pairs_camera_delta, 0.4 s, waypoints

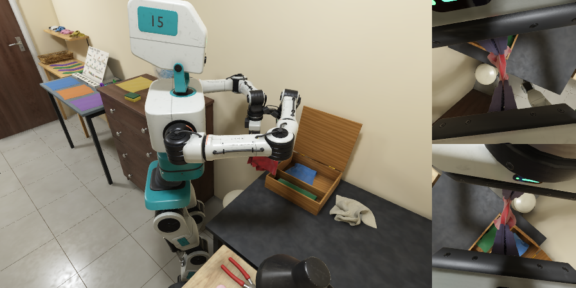R 273 25 1117, -7 81 58, 18 -56 81, 2. L 180 25 1139, 6 83 56, -18 56 -81, 3. Base. Camera 883, 0 -82 -58

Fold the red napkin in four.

R: position x=+0 y=+1 z=-1 rotation rx=+0.2 ry=+0.0 rz=+0.0 grip=-2 | L: position x=+0 y=+0 z=-1 rotation rx=+0.1 ry=-0.1 rz=+0.0 grip=-2 | base forward=+0 left=+0 turn_left=+2.9
